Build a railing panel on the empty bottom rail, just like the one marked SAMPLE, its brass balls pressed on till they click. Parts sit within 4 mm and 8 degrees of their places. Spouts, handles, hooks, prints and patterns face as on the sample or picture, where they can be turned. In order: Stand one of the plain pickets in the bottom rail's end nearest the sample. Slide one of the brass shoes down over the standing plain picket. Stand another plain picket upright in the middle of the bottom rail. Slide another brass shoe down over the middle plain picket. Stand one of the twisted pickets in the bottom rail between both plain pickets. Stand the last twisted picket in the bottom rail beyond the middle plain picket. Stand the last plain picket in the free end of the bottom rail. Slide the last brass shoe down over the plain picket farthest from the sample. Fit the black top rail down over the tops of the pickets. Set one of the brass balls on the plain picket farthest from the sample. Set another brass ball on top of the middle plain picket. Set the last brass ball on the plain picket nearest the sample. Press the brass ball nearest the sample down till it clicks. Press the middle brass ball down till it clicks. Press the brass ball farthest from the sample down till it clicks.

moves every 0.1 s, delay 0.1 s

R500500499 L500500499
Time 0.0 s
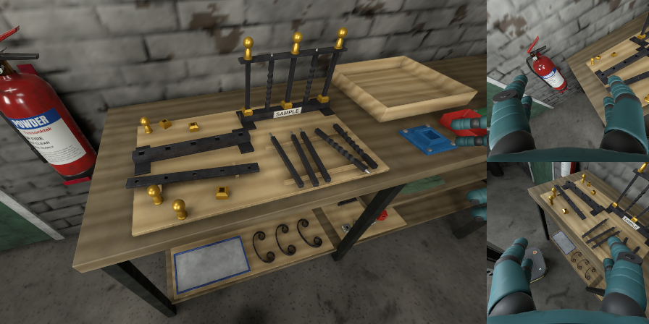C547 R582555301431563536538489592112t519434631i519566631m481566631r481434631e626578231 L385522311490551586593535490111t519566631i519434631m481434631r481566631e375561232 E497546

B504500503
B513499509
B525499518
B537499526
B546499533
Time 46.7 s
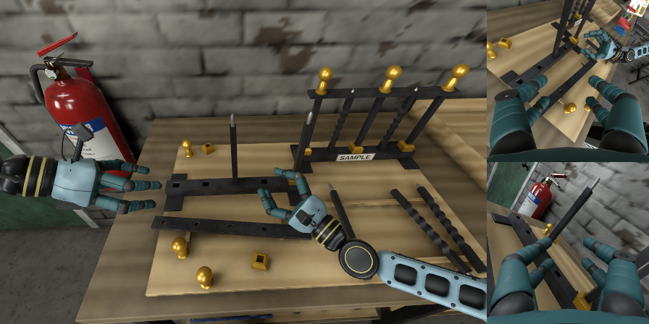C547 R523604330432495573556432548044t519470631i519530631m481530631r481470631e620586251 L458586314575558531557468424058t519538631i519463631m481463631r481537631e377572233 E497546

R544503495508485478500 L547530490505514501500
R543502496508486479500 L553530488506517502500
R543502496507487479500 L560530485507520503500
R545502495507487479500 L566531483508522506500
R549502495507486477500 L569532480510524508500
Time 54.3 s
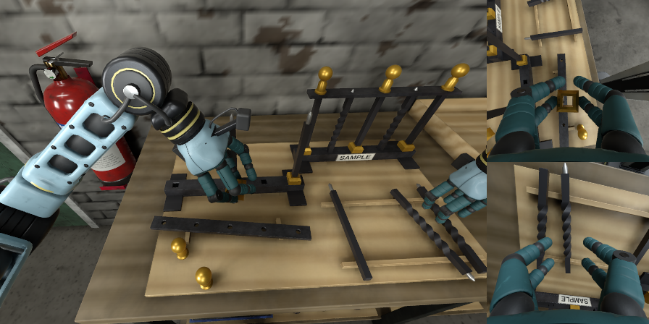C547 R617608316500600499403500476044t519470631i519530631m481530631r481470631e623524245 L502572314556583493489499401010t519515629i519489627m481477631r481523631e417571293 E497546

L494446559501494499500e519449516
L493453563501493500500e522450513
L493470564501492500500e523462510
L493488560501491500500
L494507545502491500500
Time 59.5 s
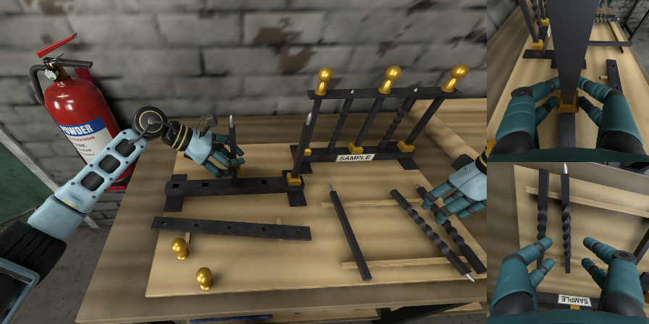C547 R617609316500600499403500476044t519470631i519530631m481530631r481470631e623524245 L498605348583556505506500400010t519515629i519489628m481477631r481523631e414590281 E497546

L499532498r500489497
L499524499m500511497
L499514499r500488497
L499508499m500512496
Lt500499500i500501500
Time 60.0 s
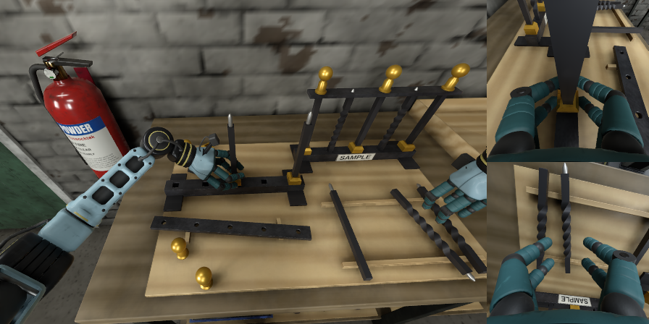C547 R617608316500600499403500476044t519470631i519530631m481530631r481470631e623524245 L498617348583556505506500400012t519516629i519488628m481477631r481523631e416595279 E497546

hold
hold
Lr500488496
R499501499 Lt500501500i500499500m500511497
R499507500 Lt500506502i500493502m500504499r500495499
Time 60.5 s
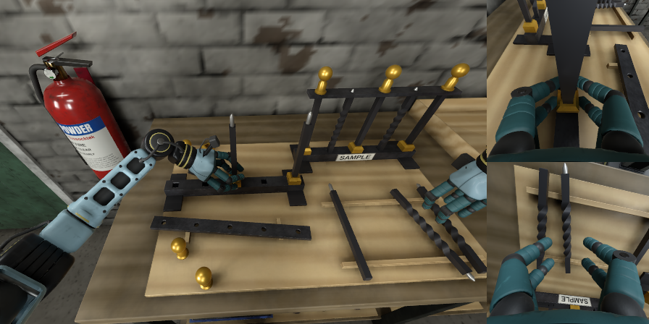C547 R617608316500600499403500476044t519470631i519530631m481530631r481470631e623524245 L498618348583556505506500400010t519515629i519489628m481478630r481523631e416595279 E497546

R499515501 L499500499t500514502i500483503m500494500r500505500
R499524501 Lt500517502i500479503m500489500r500511500
R500528500 L499500499t500513501i500483502m500489500r500512500
R500527499 Lr500508500
R499521499501500500500 L496498498m500496500
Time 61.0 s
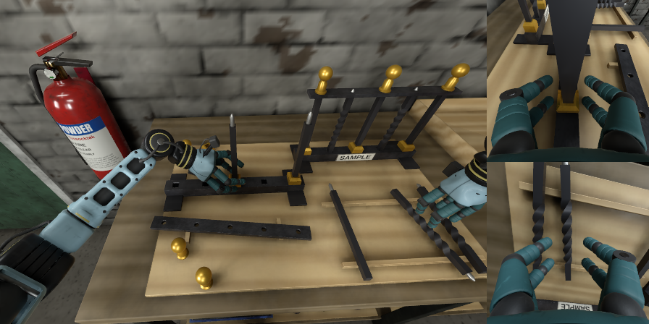C547 R617617316500600499403500476044t519470631i519530631m481530631r481470631e624528248 L498618348583556505506500400048t519533631i519468631m481467631r481533631e416595279 E497546

R499512499 L488495498t500501500r500501500
L479492497
L471489497
L465487497500499500500
R499499498 L461483496499495502500
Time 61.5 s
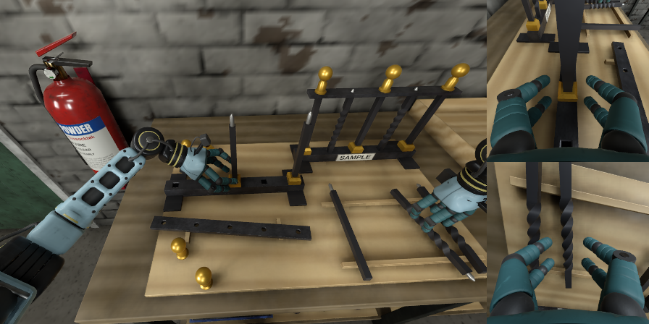C547 R617620316500600500403500476044t519470631i519530631m481530631r481470631e625530249 L490615348583556505507500400051t519534631i519467631m481466631r481534631e411594277 E497546

L457476495498490505500
L452465491496484508500
L447458487495480511500
L441459482494475513500
L440471479493471515500
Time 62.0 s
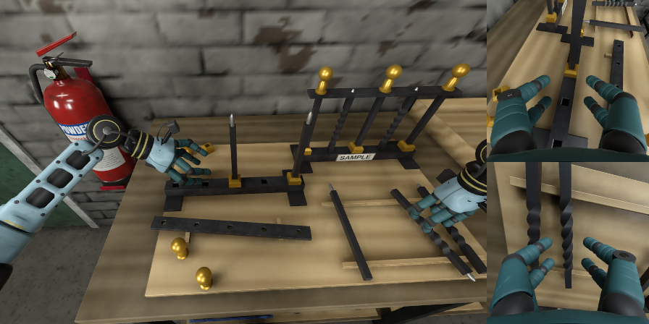C547 R617620316500600500403500476044t519470631i519530631m481530631r481470631e625530248 L470602345573566520529497404051t519534631i519467631m481466631r481534631e395586269 E497546

L444496479493468516500
L454517481493469516500
L470524486494474514500
L483519492495481510500
L493510496497489506500
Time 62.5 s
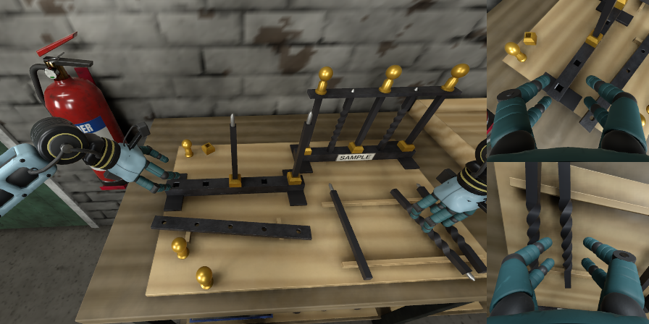C547 R617620317500600500403500476044t519470631i519530631m481530631r481470631e625530249 L453605340548580537562499422051t519534631i519466631m481466631r481534631e385578258 E497546

hold
hold
hold
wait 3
L500501500
hold
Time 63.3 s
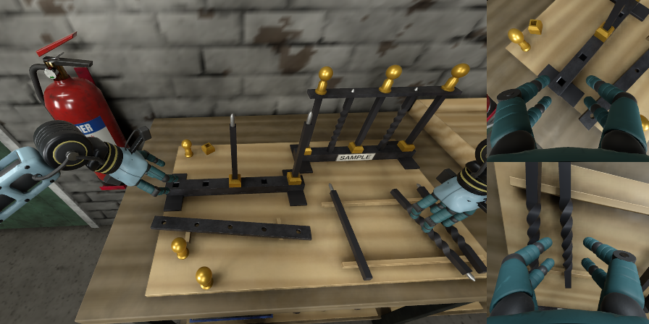C547 R617620316500600500403500476044t519470631i519530631m481530631r481470631e625530249 L452607339542582538567500426051t519534631i519466631m481466631r481534631e384577258 E497546

L500501499
hold
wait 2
R500507499500499500500t500505500i500495500m500495500r500505500
R500515499
R501520499t500505500i500495500m500495500r500505500
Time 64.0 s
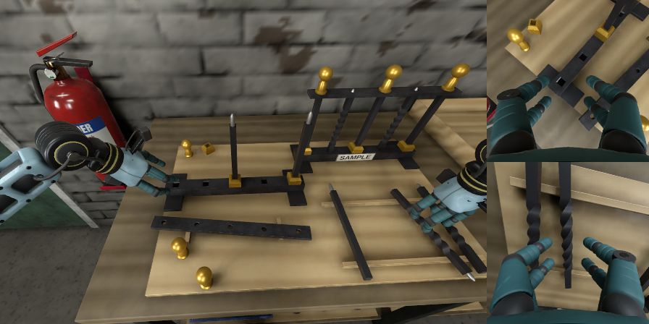C547 R617622316500600500403500476040t519472631i519528631m481528631r481472631e625531249 L452607339542582538567500426051t519534631i519466631m481466631r481534631e385578258 E497546

R501520499t500506500i500495500m500495500r500505500
R500513499500500499500t500506500i500495500m500495500r500505500
Rt500506500i500495500m500495500r500505500 L500499499
Rt500506500i500495500m500495500r500505500
Rt500506500i500495500m500495500r500505500
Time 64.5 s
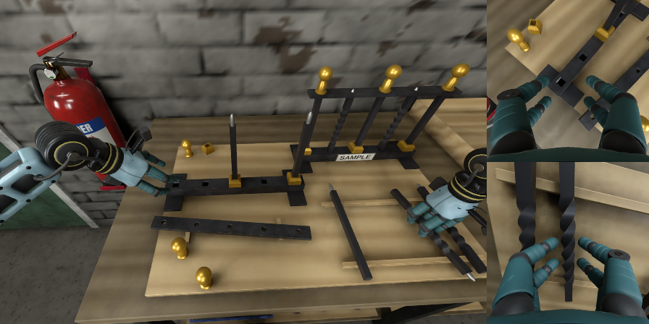C547 R617628316501600499403500475024t519481631i519521631m481521631r481479631e626534251 L452607339542582538567500426051t519534631i519466631m481466631r481534631e384578258 E497546

Rt500506500i500495500m500495500r500505500
R500500499t500501500i500495500m500495500r500505500
Ri500495500m500495500r500505500
Ri500501500m500500499r500505500
Rt500508497i500492497m500492497r500508497
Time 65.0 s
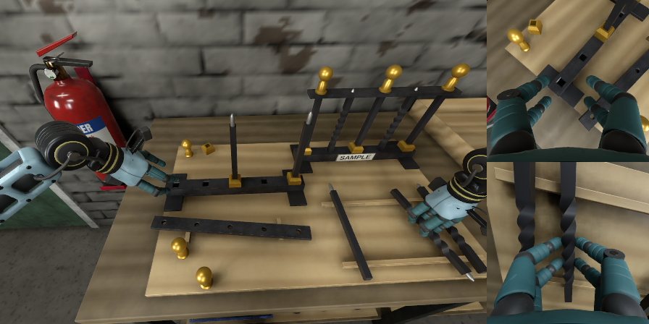C547 R618628317501600499403501475016t519484632i519516632m481516632r481484632e626534251 L453607339542582538567500426051t519534631i519466631m481466631r481534631e385578258 E497546

Rt500518492i500477489m500477489r500523489
Rt500526487i500464478m500464478r500535478
Rt500526485i500462475m500461474r500536475
R495496497500500501500t500525486m500462475
R489492494r500535476
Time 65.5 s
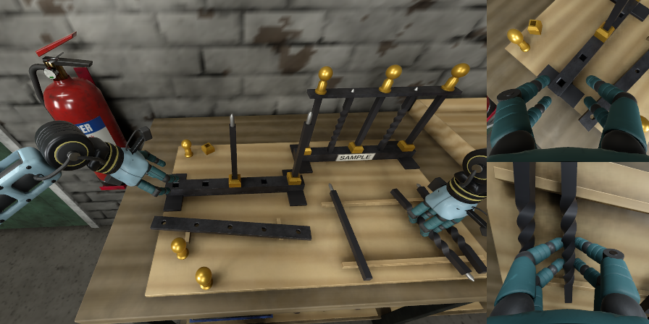C547 R617628316501600499403500475011t519488630i519515631m481514631r481487630e626535251 L452607339542582538567500426051t519534631i519466631m481466631r481534631e384578258 E497546

R485489492501503505500
R485488492503508511500
R485488492504514520500
R485487493504518527500
R482486493504521532500
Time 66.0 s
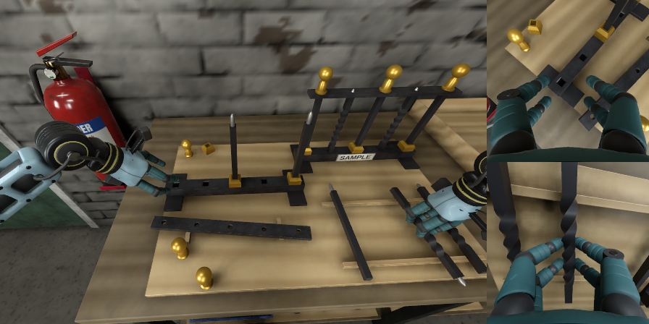C547 R611624314482598504402483487011t519488630i519515631m481514631r481488630e626532245 L452607339542582538567500426051t519534631i519466631m481466631r481534631e385578258 E497546

R480485493503522534500
R477485493502522536500
R474484493501521536500
R471483495499520537500
R469482496498520537500
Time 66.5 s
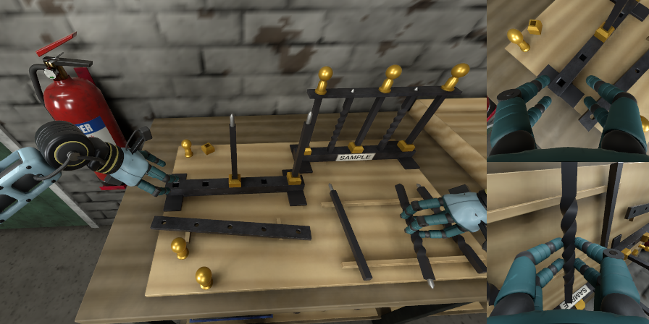C547 R601618312441579518422439513011t519488630i519515631m481514631r481487630e627534237 L452607339542582538567500426051t519534631i519466631m481466631r481534631e384578258 E497546

R467481497496520538500
R464480498495520539500
R462480499493520539500
R459479501492520539500
R457479503490520539500
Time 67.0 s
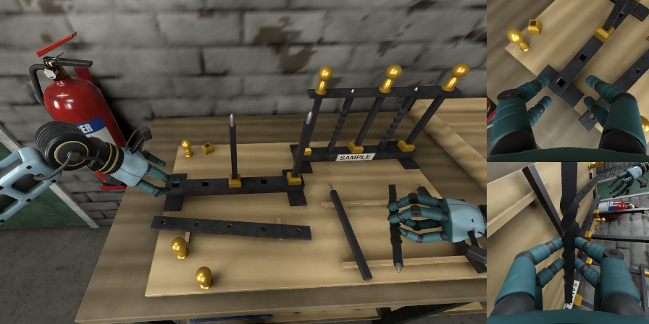C547 R585610312416541535471411535011t519488630i519515631m481514631r481487630e628538234 L452607339542582538567500426051t519534631i519466631m481466631r481534631e384578258 E497546

R455479505489520539500
R454479507488520539500
R452478509486521539500
R452478511485522538500
R451479513484522536500
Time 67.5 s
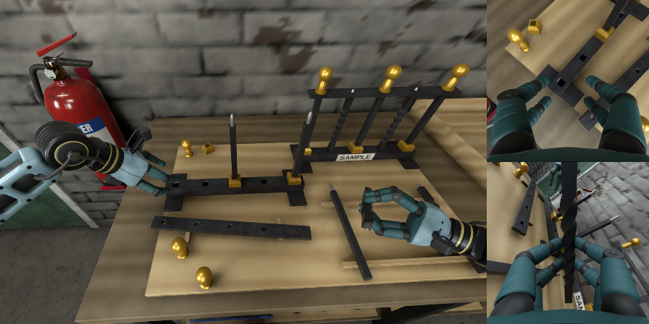C547 R567601316418502557532419549011t519488630i519515631m481514631r481487630e629544235 L452607339542582538567500426051t519534631i519466631m481466631r481534631e384578258 E497546

R453481514483522534500
R456483514483521531500
R459484514483520529500
R462486514484520526500
R463486515484520524500
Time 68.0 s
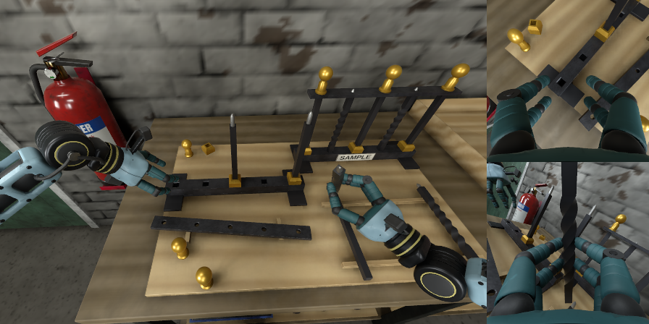C547 R550594324442486580576455547011t519488630i519515631m481514631r481487630e630555241 L453607339542582538567500426051t519534631i519466631m481466631r481534631e385578258 E497546

R464487515484521522500
R464489517483522522500
R464490519482525522500
R460491523482523518500
R455491529485518513500e449556562
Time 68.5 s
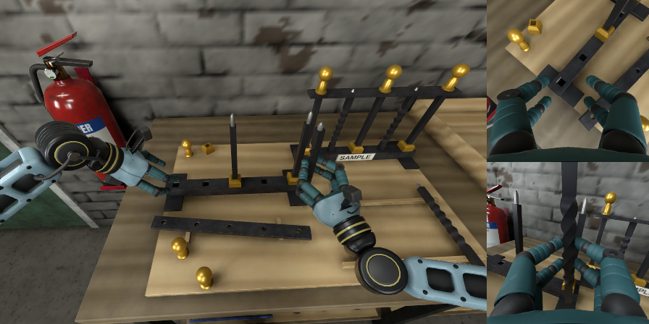C547 R539590332471491595595488527011t519488630i519515631m481514631r481488630e626571254 L453607339542582538567500426051t519534631i519466631m481466631r481534631e385578258 E497546

R451495534490511508500t500523488m500462474r500534478e444544558
R452501538
R460508534
R473515524
R485515513
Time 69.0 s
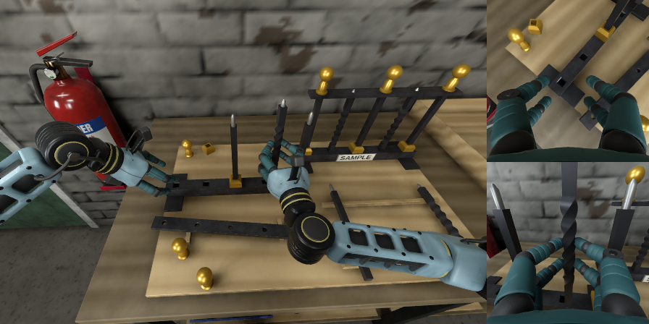C547 R520592347485500599599500515011t519488630i519515631m481514631r481487630e604591276 L453607339542582538567500426051t519534631i519466631m481466631r481534631e385578257 E497546

R494510505
hold
hold
hold
hold
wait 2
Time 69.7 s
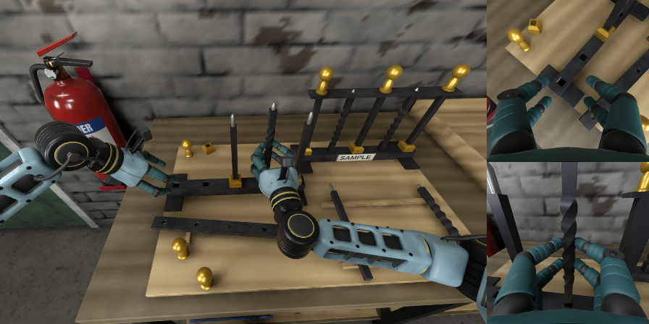C547 R519594349485500599599500515011t519488630i519515631m481514631r481487630e601592277 L453607339542582538567500426051t519534631i519466631m481466631r481534631e385578257 E497546

R502498499
R503498499
hold
hold
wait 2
R500500499500503500500
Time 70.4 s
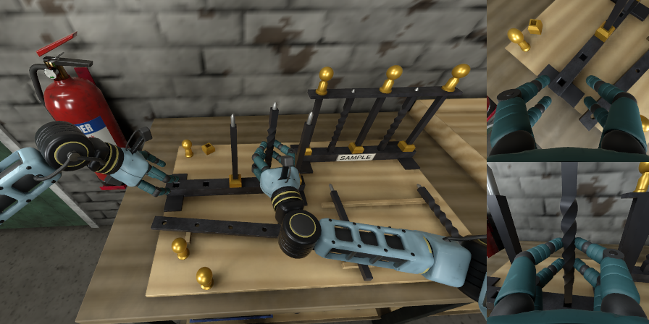C547 R519594349485500599599500515011t519488630i519515631m481514631r481487630e602592276 L453607339542582538567500426051t519534631i519466631m481466631r481534631e385578257 E497546

R499502499500506499500
R498503499500508499500
R498504499500510499500
R498505498500509499500
R499506498
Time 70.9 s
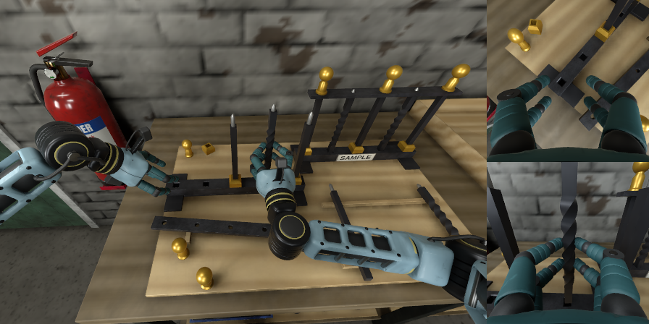C547 R519596349495501600600499505011t519488630i519515631m481514631r481487630e596596278 L453607339542582538567500426051t519534631i519466631m481466631r481534631e385578257 E497546

R500507498500503500500
R501507499
hold
hold
hold
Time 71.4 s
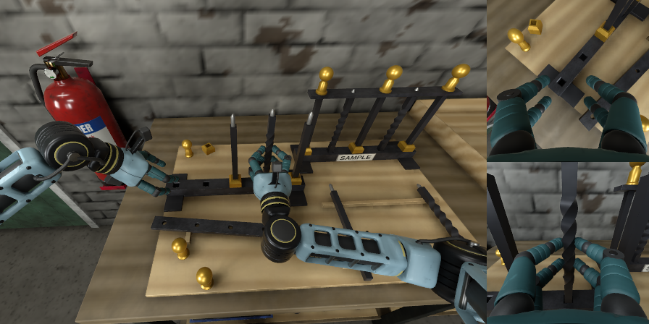C547 R519599349498500600600499502011t519488630i519515631m481514631r481487630e595597278 L453607339542582538567500426051t519534631i519466631m481466631r481534631e385578257 E497546

hold
R500504498t500521489i500465477m500464476r500532480
R501510498t500519492i500468481m500467480r500528484e498501500
R501514498t500517493i500470483m500470482r500526486e498502499
R501514498t500516494i500472485m500471484r500524488e498501500
R501510499t500515494i500474486m500473485r500522489
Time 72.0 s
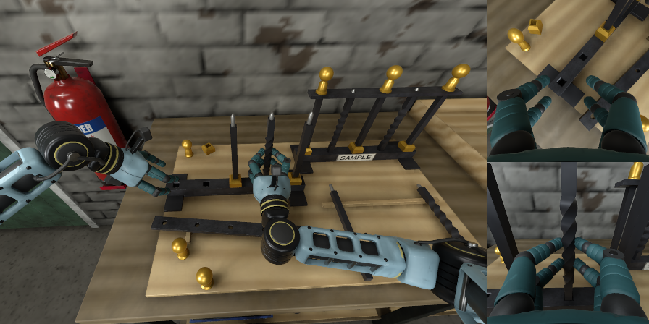C547 R519602349498500600600499502011t519487630i519515630m481514631r481487631e594598277 L453607339542582538567500426051t519534631i519466631m481466631r481534631e385578257 E497546

Ri500475487m500474486
Rt500514494i500476488r500521490
Rm500475487
R500499498i500477488r500520490
hold
R500500498t500507498i500488495m500487495r500511496 Lt500498500i500503500m500503500r500497500
Rt500501500i500500501m500499500r500501500 Lt500495499i500508499m500508499r500492499
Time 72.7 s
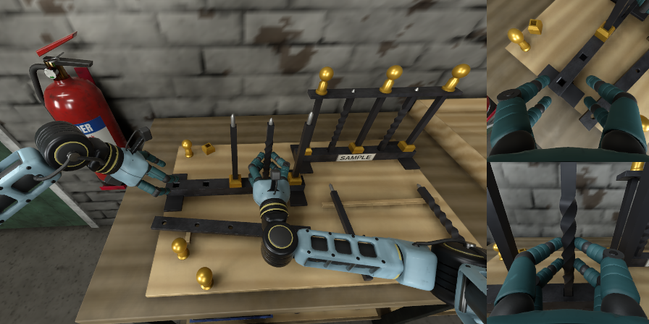C547 R518604349498500600600498502012t518487631i519515630m481514631r481487631e594598277 L453607339542582538567500426051t519534631i519467631m481466631r481534631e385578257 E497546

R501500499t500498500i500502500m500502500r500498500 Lt500499500i500502500m500502500r500498500
Rt500496500i500504500m500504500r500496500 Lt500495499i500507499m500507499r500493499
R501500499t500489499i500510499m500510499r500489499 Lt500498500i500502500m500502500r500498500
Rt500477499i500524499m500523499r500477499 Lt500495499i500508499m500507499r500493499
R501499494t500480500i500518500m500519500r500480500 L504496497t500501501i500497501m500498501r500502501
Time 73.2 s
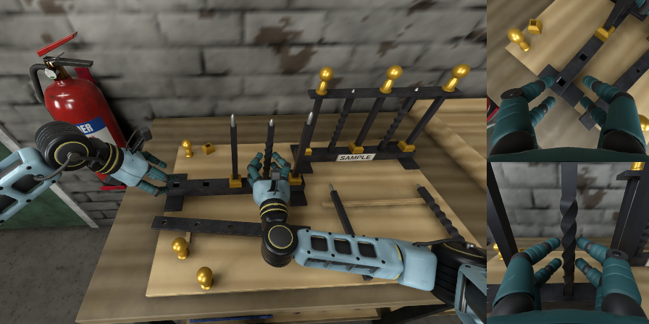C547 R519604349498501600600499502034t519475631i519525631m481525631r481476631e594598277 L453607339542582538567500426038t519528630i519474630m481473630r481527630e385578258 E497546

R501498486t500487500m500513500 L510489494
R502497478500498500500 L520479489495496498500
R503497474500494500500t500499500r500498500 L532469483485489494500
R507497473501487499500 L544465477476483491500i500499500
R514497474502478498500 L554466473472480492500
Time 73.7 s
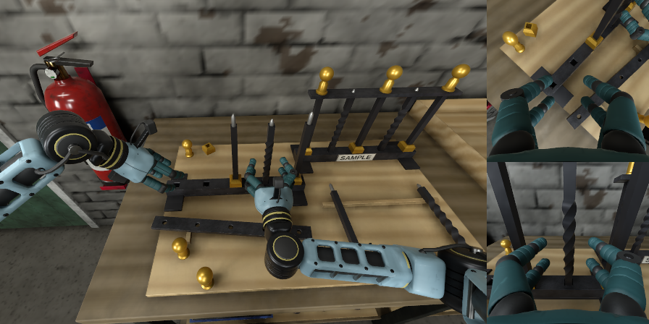C547 R519603341492501600600498508058t518462631i519537631m481537631r481463631e599597274 L461599334544584532574487434043t519530631i519470631m481471631r481529631e389578264 E497546

R524496474502470497500 L560473470472479497500
R534494474502465495500 L565482467475478502500
R541492474502465493500 L567494465479477507500
R544491476502467491500 L567506464483475512500
R543492479501472490500 L562517466488474515500e557483543
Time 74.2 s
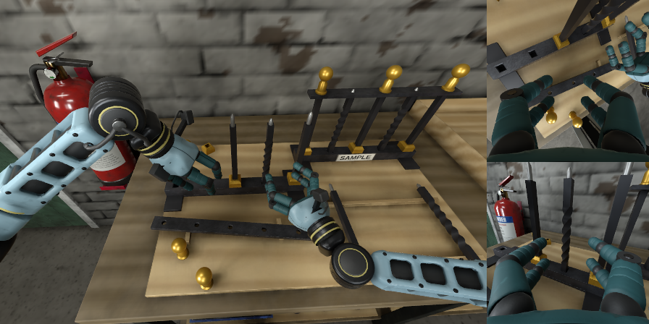C547 R530601331450499587586491550059t518462631i519537631m481538631r481462631e624574257 L486593321534593514590472468043t519530631i519470631m481471631r481529631e407578284 E497546

R539494483500477490500 L555525470494472518500e554470539
R535495487499481490500 L543528476498475517500e546469530
R532496489499484491500 L530525482501481513500e536477520
R530495491499486491500 L517517489501488507500e523485511
R528494491499487491500 L507509494501494503500
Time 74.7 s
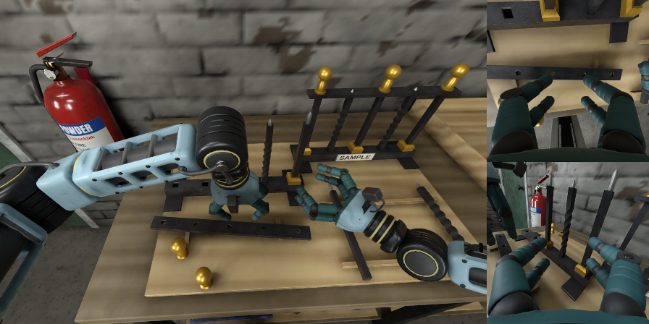C547 R544599325429507570568481571059t518462631i519537631m481538631r481462631e629554241 L503603312509598516600492499043t519530631i519470631m481471631r481529631e424568296 E497546

R527493490499488490500
R529492489499487489500
R533491487497486487500
R538489483495483483500e492457484
R540487480492482478500e488450484
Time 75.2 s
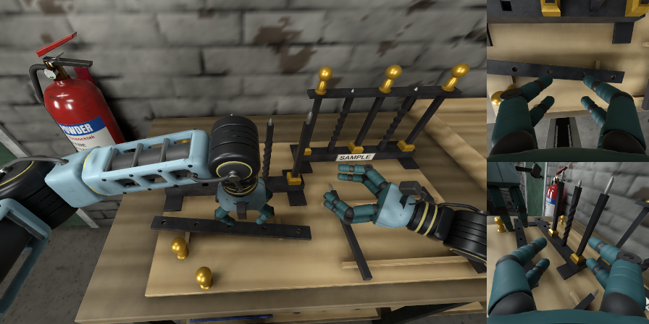C547 R557595321419521555550474583059t518462631i519537631m481538631r481462631e628540233 L504604312507598517600492501043t519530631i519470631m481471631r481529631e426567297 E497546

R538485477489482474500e482442488
R532484476485484471500
R523484478481487470500
R513486481478491471500
R505489486476494473500 L499500499
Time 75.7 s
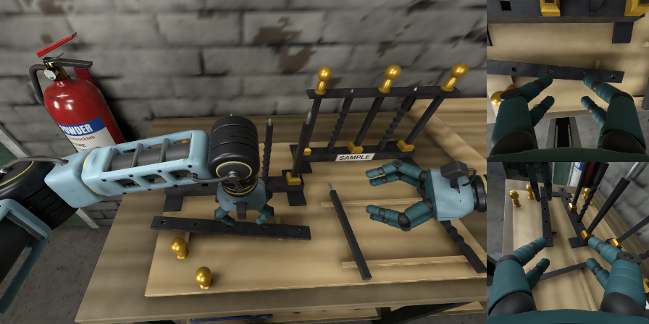C547 R570590312426561530522479595059t518462631i519537631m481538631r481462631e618516231 L504604312507598517600492501043t519530631i519470631m481471631r481529631e425567297 E497546

R500493490477497477500
R498496494481499482500
R498498497487500489500
R498498498493500494500
R499499498
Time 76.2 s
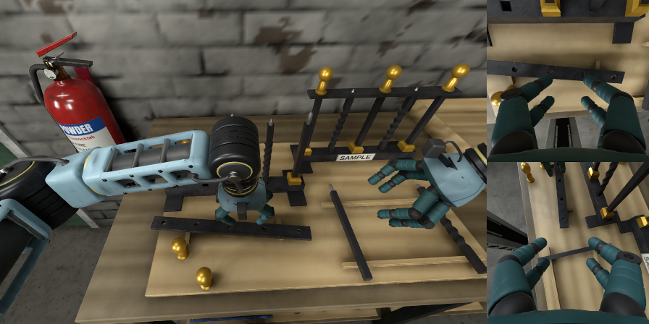C547 R571589309443582510517499599059t518462631i519537631m481538631r481462631e606501239 L504604312507598517600492501043t519530631i519470631m481471631r481529631e426567296 E497546

hold
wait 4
R498499499
hold
L498499499
hold
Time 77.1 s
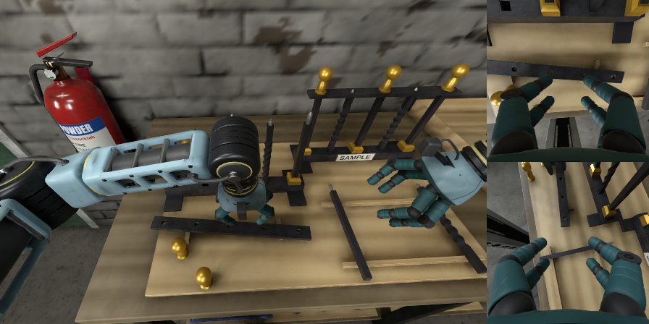C547 R571589309444582510517500599059t518462631i519537631m481538631r481462631e605501240 L504604312507598517600492501043t519530631i519470631m481471631r481529631e426567297 E497546

hold
hold
hold
B500498499
B501491495
B503481489
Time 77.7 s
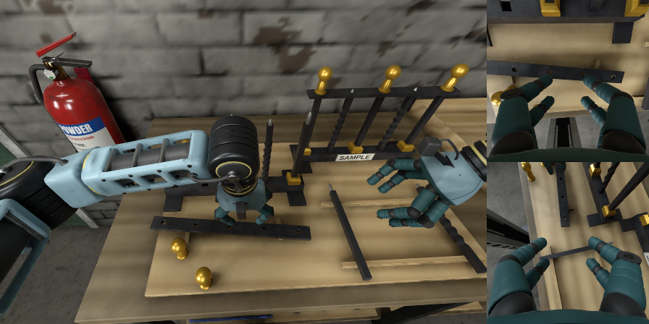C547 R571589309444582510517500599059t518462631i519537631m481538631r481462631e607501240 L504604312508598517600492501043t519530631i519470631m481471631r481529631e427567297 E497546

B504471482
B505462477
L505500499 B507455473
R502500498 B508449469
B508444466
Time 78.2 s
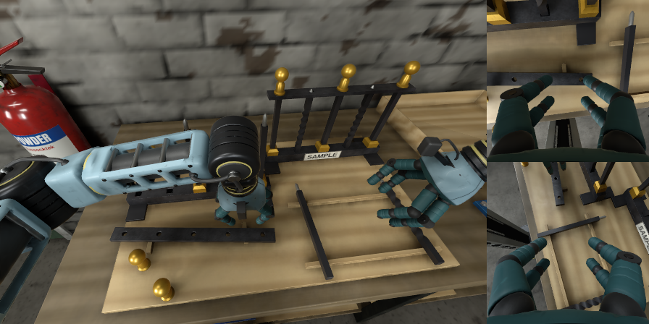C547 R571589309444582510517500599059t518462631i519537631m481538631r481462631e606501240 L504604312508598517600492501043t519530631i519470631m481471631r481529631e426567296 E497546

B507441464
B508440464
B508440464
B508443466
B507447468
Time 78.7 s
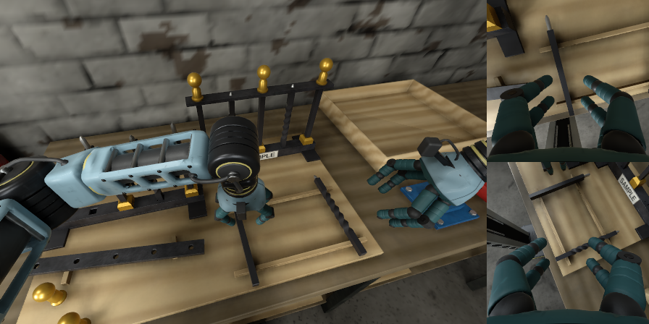C547 R571589309443582510517500599059t518462631i519537631m481538631r481462631e605501239 L504604311507598517600493501043t519530631i519470631m481471631r481529631e425567296 E497546

B506453471
B505460476
B505469481
B504478487
B502488493
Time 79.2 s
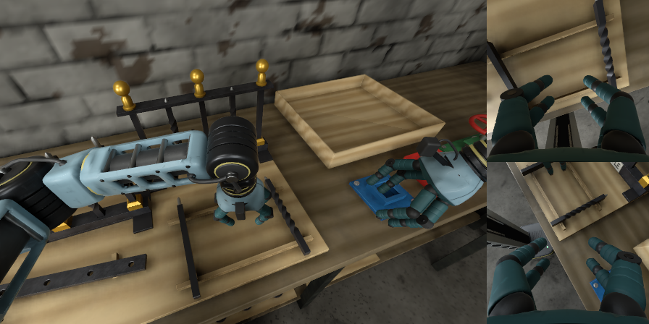C547 R570589309443582510517500599059t518462631i519537631m481538631r481462631e604501239 L503604311507598517600493501043t519530631i519470631m481471631r481529631e424567296 E497546

hold
hold
hold
hold
hold
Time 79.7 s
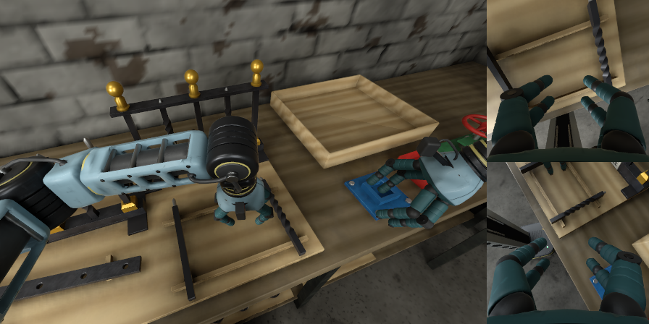C547 R571589309444582510517500599059t518462631i519537631m481538631r481462631e606501240 L504604312508598517600492501043t519530631i519470631m481471631r481529631e426567297 E497546

E502500
E519499
E548496
E582494
E606492
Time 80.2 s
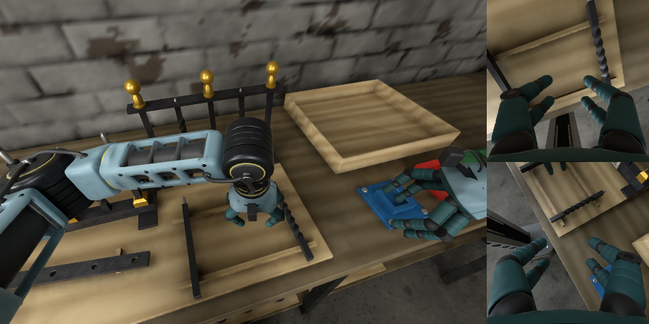C546 R579589301445582516527500596059t518462631i519537631m481538631r481462631e606501229 L513604311509598516599492490043t519530631i519470631m481471631r481529631e433568304 E504546

E613492
E599493
E567495
hold
hold
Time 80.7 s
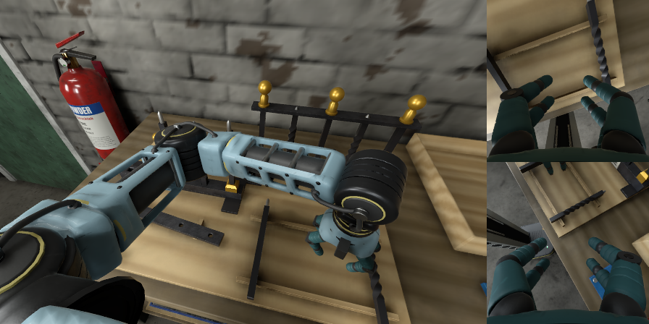C544 R604590255460582541571500571059t518462631i519537631m481538631r481462631e592502178 L551605295516598509582492443043t519530631i519470631m481471631r481529631e478568328 E533544

hold
hold
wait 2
L504500499498496501500
L513502498496492503500
L528505497495488504500
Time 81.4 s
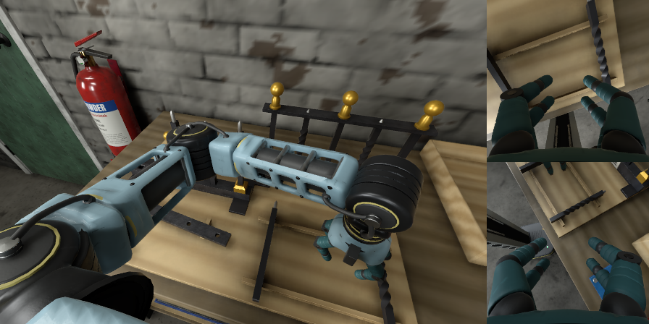C544 R604590253460582541572500570059t518462631i519537631m481538631r481462631e592502177 L553605294515599508582492443043t519530631i519470631m481471631r481529631e482568328 E534544

L542508496495486505500
L552514494495485506500
L555520493495485506500
L548527494496486505500
L537531495497487504500
